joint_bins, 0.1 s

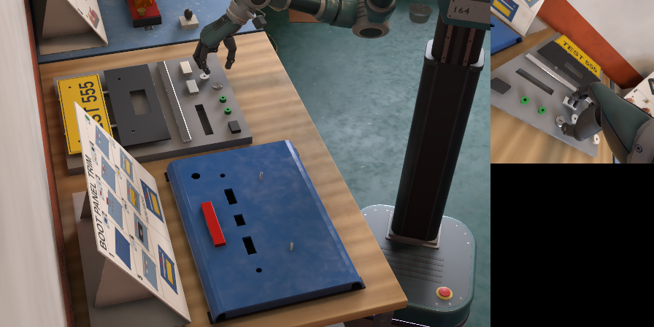R joints -33 7 80 115 39 -75 -4, 71 -587 101, 0 1 -100, 51 -86 -1, 41, tips 15 19 125, 24 74 125, 6 75 125, -10 41 66, -21 39 60. Torso joints 759. Base. Camera 1623 -111 1271, -71 -18 -68, -26 97 1

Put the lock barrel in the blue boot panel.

129 126 127 124 128 133 125 107 128 128 128 128 128 128 128 128 128 128 128 128 128 128 128 128 128 128 128
